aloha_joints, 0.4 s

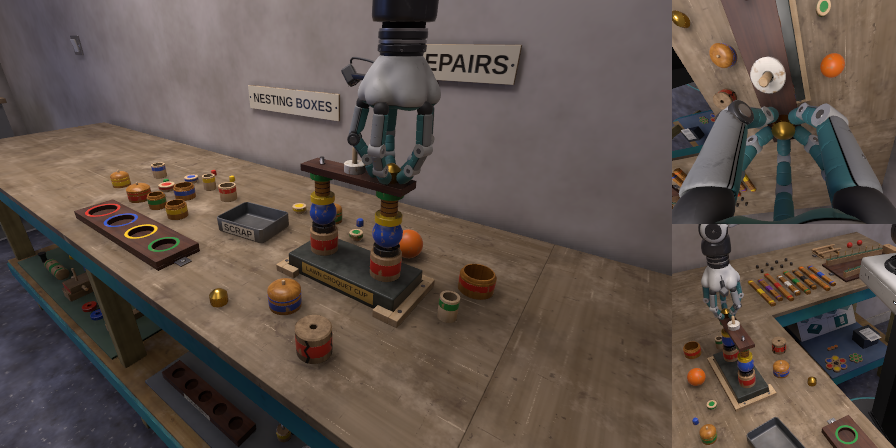R joints 6 32 97 1 52 49, 617 -58 217, -1 1 -100, 56 -83 -1, 27, tips 0 -25 147, 21 -6 147, 12 15 148, -12 16 147, -20 -7 147. Torso joints 786. Base. Camera 232 -396 387, 57 69 -45, 77 -64 -1
[0.109, 0.557, 1.690, 0.010, 0.899, 0.856, 0.17, 0.000, -0.025, 0.147, 0.021, -0.006, 0.147, 0.012, 0.015, 0.148, -0.012, 0.016, 0.147, -0.020, -0.007, 0.147, 0.786, 0.000, 0.000, 0.000]

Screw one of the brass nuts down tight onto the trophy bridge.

[0.107, 0.557, 1.690, 0.010, 0.898, 1.255, 0.03, 0.000, -0.003, 0.134, -0.008, 0.003, 0.127, -0.008, -0.010, 0.126, 0.006, -0.009, 0.126, 0.009, 0.003, 0.127, 0.786, 0.000, 0.000, 0.000]
